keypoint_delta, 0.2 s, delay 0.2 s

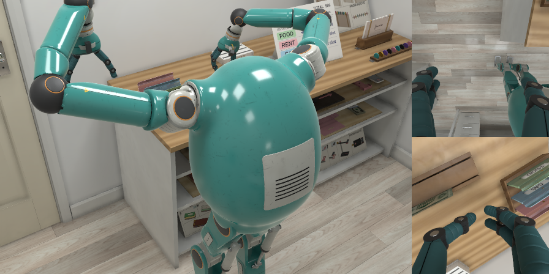R 73 891 1663, -29 96 4, -95 -28 -15, 12, tips 0 -15 145, 12 14 147, -12 14 146. L -335 666 1162, -1 100 -1, 86 1 51, 126, tips 0 75 145, 12 -74 147, -12 -74 147. Base. Camera 1059, 1 60 80, 100 -2 0

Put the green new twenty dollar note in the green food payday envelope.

R584505528516503486514506494t500499500i500500500m500500500 L500500500 B500500500
